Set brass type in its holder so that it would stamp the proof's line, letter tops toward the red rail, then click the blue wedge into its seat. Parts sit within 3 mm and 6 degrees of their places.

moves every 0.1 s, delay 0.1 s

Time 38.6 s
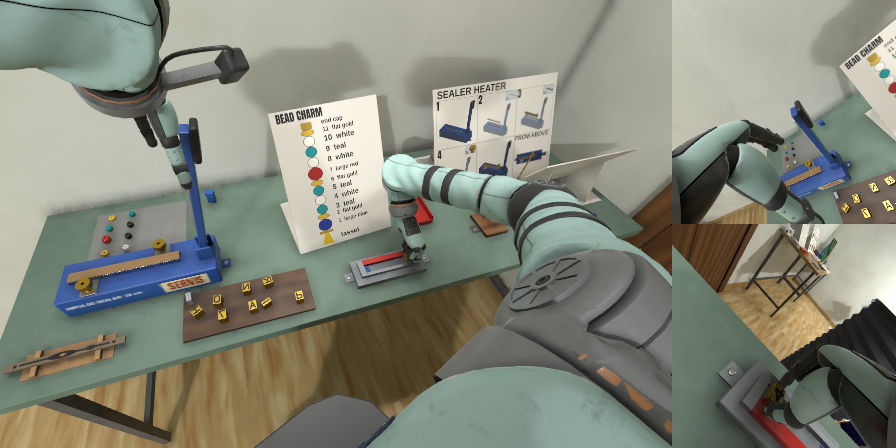C549 R547656362500600501532501405009t513524604i513553605m506538553e578584331 L452559327500600500559500420081t513510603i518411604m503410605e416500254

R502500499
hold
hold
hold
Rt500506499i501494499
Rt500502500i500498500
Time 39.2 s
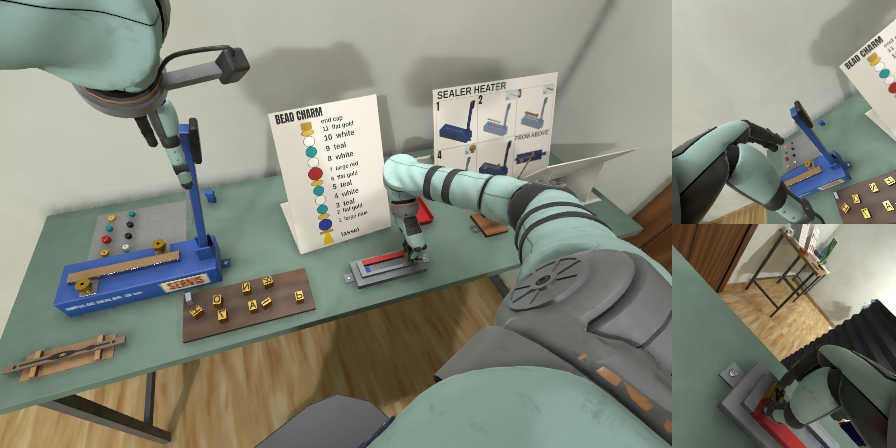C549 R548656362500600501531501405009t513524604i513553605m506538553e578584331 L452559327500600500559500420081t513510603i518411604m503410605e416500253

Rt500499500i500501500
Ri500502500
Rt500499500i500503500
R500498498t500498500i500503500
R499490498500501500500t500496499i500505500
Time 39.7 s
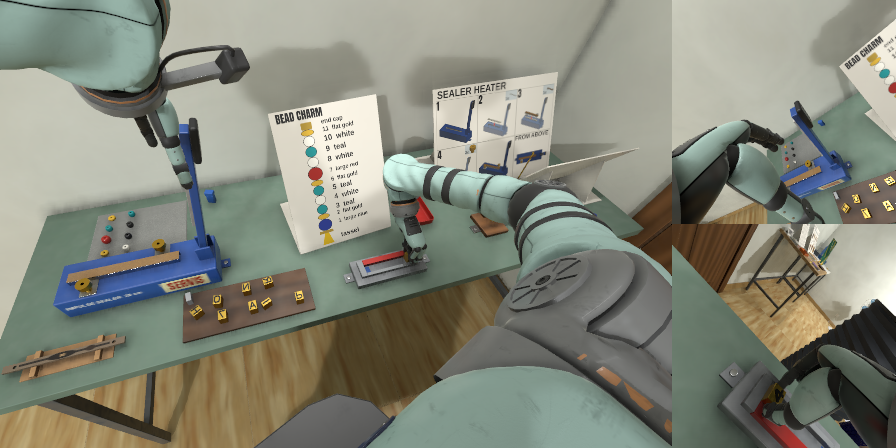C549 R548656362500600501532501405012t513522605i513556605m506538553e578584331 L452559327500600500559500420081t513510603i518411604m503410605e416500253

R497480498500503500500t500497500
R488476495500510500500m500499503
R478478492499518500500m500500505
R470483491499525500500m500500505
R464488490500530500500m500500505
